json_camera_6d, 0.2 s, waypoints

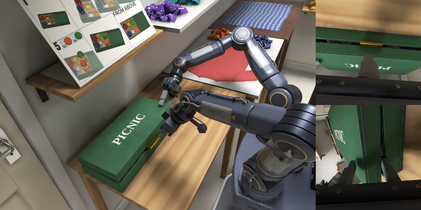R 28 4 1104, -37 89 -26, 39 40 83, 54. L 21 97 890, -40 49 77, -52 58 -64, 0. Base. Camera 802, -8 -77 -64
{"right": {"position": [0.028, 0.004, 1.104], "rotation": [-0.847, -0.205, 0.491, 0.386, 0.398, 0.832], "gripper": 0.054}, "left": {"position": [0.021, 0.097, 0.890], "rotation": [0.758, 0.652, -0.025, -0.515, 0.575, -0.635], "gripper": 0.000}, "base": [0.000, 0.000, 0.000]}

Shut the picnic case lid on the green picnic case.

{"right": {"position": [0.028, 0.006, 1.107], "rotation": [-0.847, -0.203, 0.492, 0.389, 0.397, 0.832], "gripper": 0.055}, "left": {"position": [0.021, 0.097, 0.890], "rotation": [0.758, 0.651, -0.025, -0.515, 0.576, -0.635], "gripper": 0.000}, "base": [0.000, 0.000, 0.000]}
